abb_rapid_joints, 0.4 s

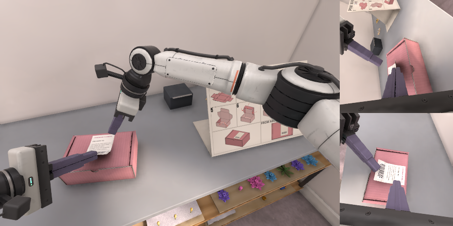R joints 91 1 -89 65 105 -65 -32, 507 162 133, -1 50 -87, 100 5 2, 0. L joints 107 92 -133 142 25 -24 -17, 427 212 110, 71 -47 -53, -61 -4 -79, 0. Torso joints 302. Base. Camera 155 -4 500, 76 -3 -65, -4 -100 0
T_ROB_R: MoveAbsJ [90.7,1.0,-88.8,65.1,104.5,-65.0,-32.2], vmax, fine, tool0;
T_ROB_R: g_MoveTo 0.0;
T_ROB_L: MoveAbsJ [106.9,92.2,-133.5,141.7,24.5,-23.7,-16.8], vmax, fine, tool0;
T_ROB_L: g_MoveTo 0.2;
Set_torso [301.9];
Set_base [0.0,0.0,0.0];

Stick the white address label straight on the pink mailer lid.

T_ROB_R: MoveAbsJ [87.4,-10.1,-90.8,51.1,104.0,-62.0,-36.1], vmax, fine, tool0;
T_ROB_L: MoveAbsJ [106.7,91.1,-137.2,141.1,14.5,-23.2,-8.5], vmax, fine, tool0;
